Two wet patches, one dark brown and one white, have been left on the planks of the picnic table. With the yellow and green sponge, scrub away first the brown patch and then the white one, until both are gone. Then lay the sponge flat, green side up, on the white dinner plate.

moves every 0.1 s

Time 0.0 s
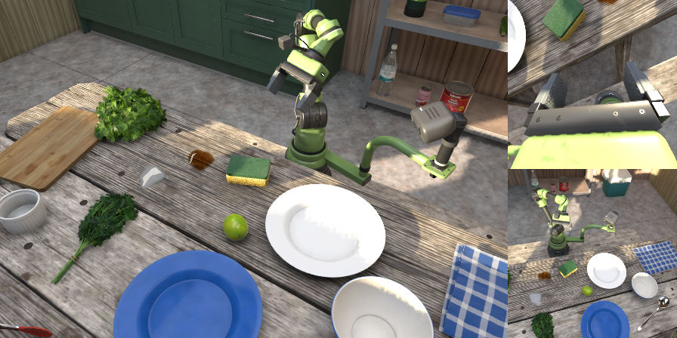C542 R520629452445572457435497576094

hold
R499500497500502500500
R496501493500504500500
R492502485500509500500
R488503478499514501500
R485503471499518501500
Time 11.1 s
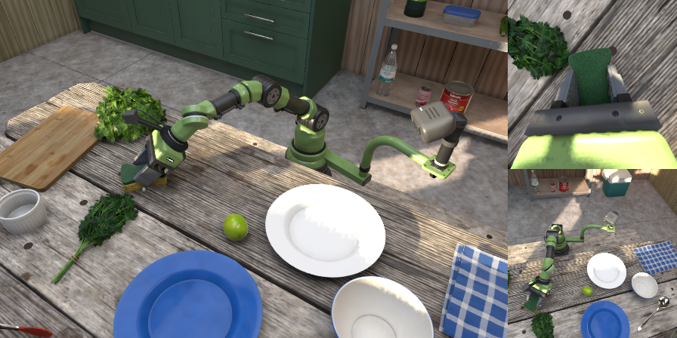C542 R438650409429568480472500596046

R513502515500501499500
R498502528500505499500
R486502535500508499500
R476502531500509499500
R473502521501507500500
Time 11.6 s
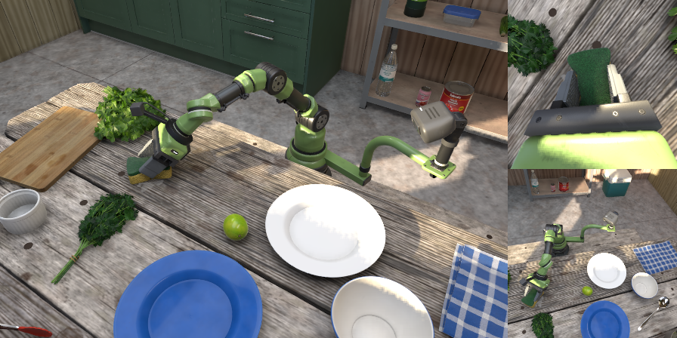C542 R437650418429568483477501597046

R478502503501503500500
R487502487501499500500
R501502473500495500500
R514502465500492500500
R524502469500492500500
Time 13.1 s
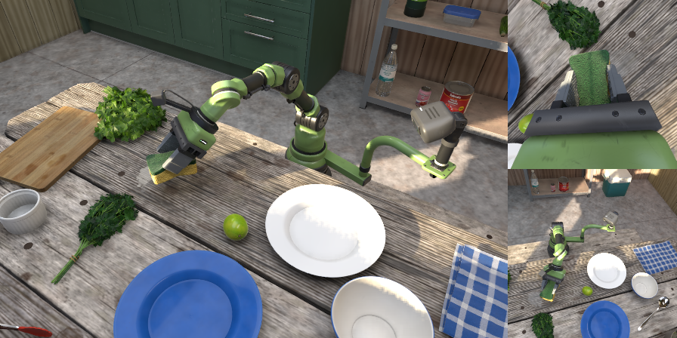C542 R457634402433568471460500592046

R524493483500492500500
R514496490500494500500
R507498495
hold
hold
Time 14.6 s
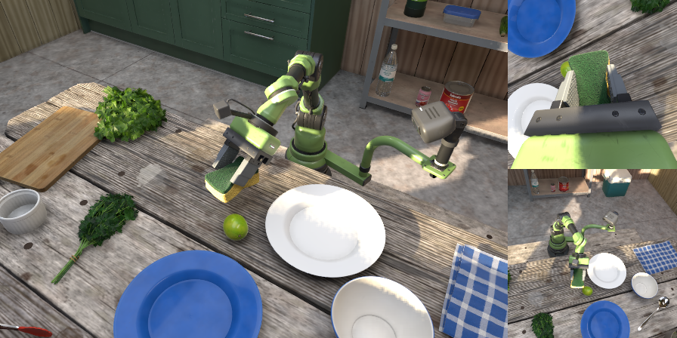C542 R491631387446568451432500574046

R568500478500481500500
R569501480500481499500
R569503481500481499500
R568506482500481499500
R564509482499482500500
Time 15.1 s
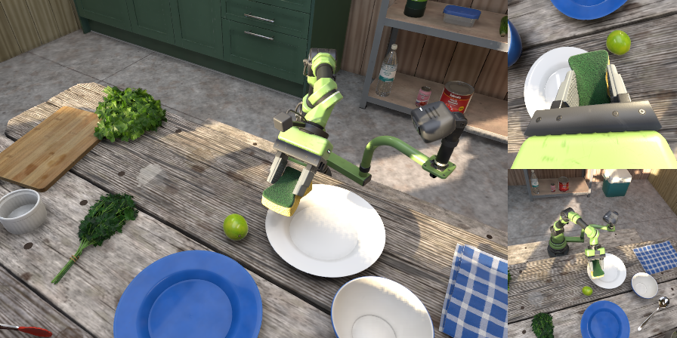C542 R519632379461568439416500554046

R554518481500485500500
R542526481500490500500
R528532483500494499500
R518534486
R510530491
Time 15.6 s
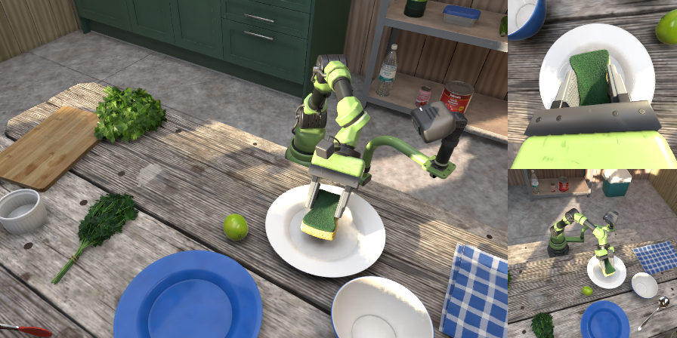C542 R535641371470568433409500542046

R504525496500499500539
R501516499
hold
hold
hold
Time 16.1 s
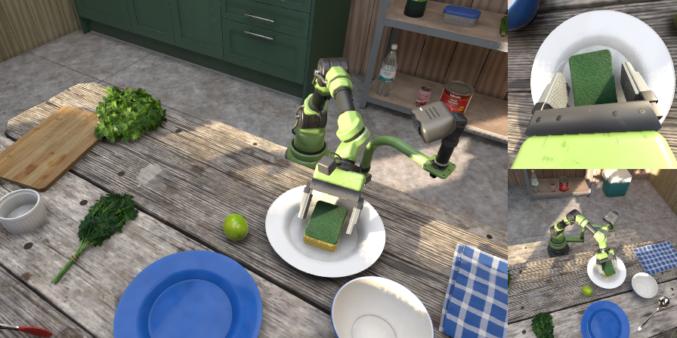C542 R536648370470568433409500541085

hold
R501492502
R502482505
R503469514
R503459523
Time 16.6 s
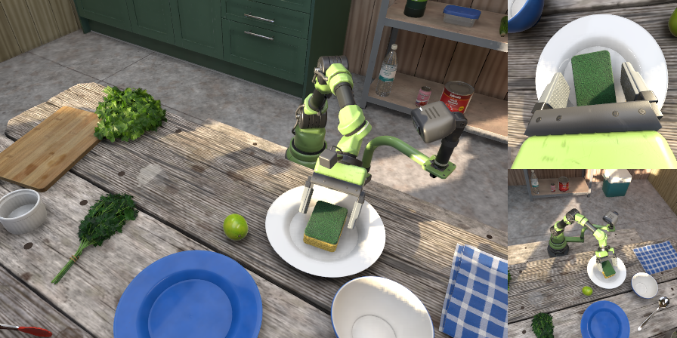C542 R537643372470568433409500541085

R503456533
R501459539
R500468537
R499477530
R499487518
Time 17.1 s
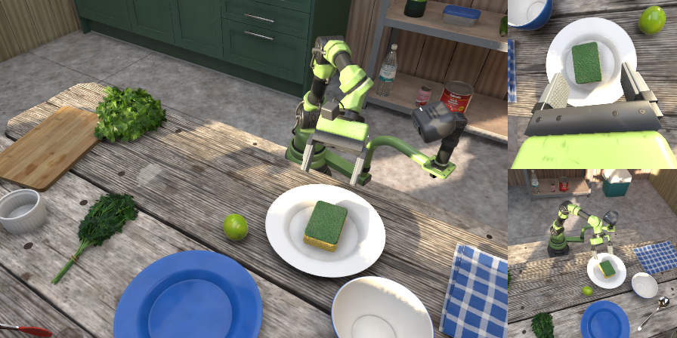C542 R537628385470568433409500541085

R500494509
R500498503
hold
hold
hold
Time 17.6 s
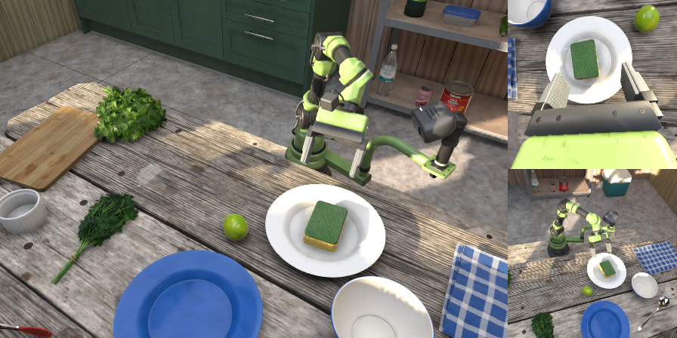C542 R537627388470568433409500541085

hold
hold
hold
hold
hold
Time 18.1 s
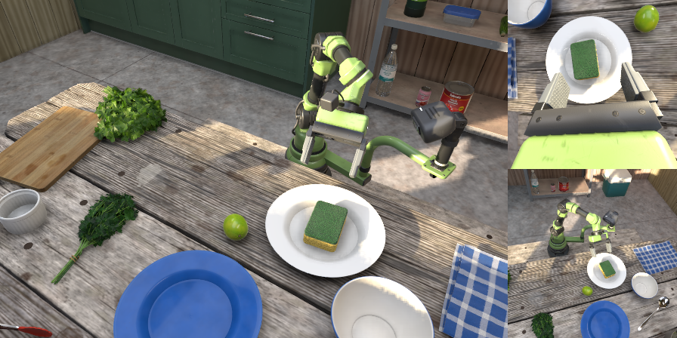C542 R537627388470568433409500541085

hold
hold
hold
hold
hold
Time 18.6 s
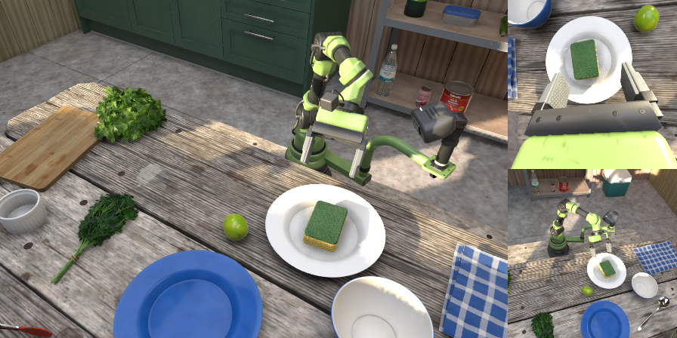C542 R537627388470568433409500541085

hold
hold
hold
hold
hold
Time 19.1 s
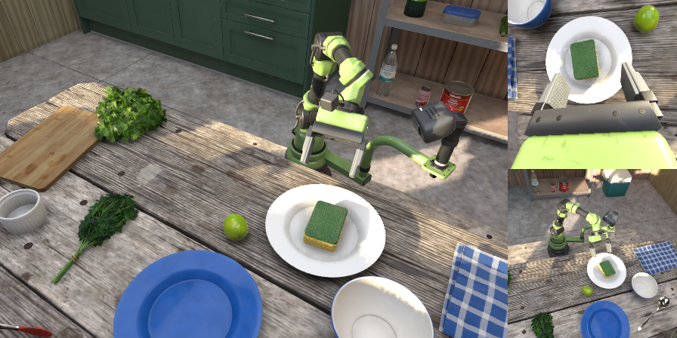C542 R537627388470568433409500541085

done
